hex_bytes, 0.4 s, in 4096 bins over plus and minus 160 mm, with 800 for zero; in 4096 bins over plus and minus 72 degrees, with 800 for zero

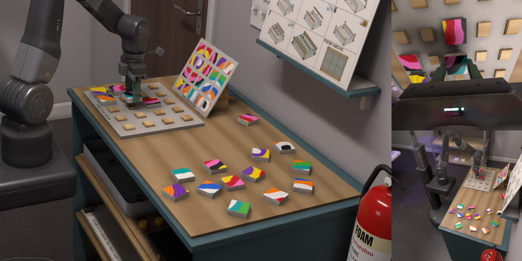R -142 840 1890, 0 100 1, 46 0 -89, 49. Base. Camera 905, 3 45 89, 100 -7 0

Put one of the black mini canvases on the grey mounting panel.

804814806800800800A2C800800800
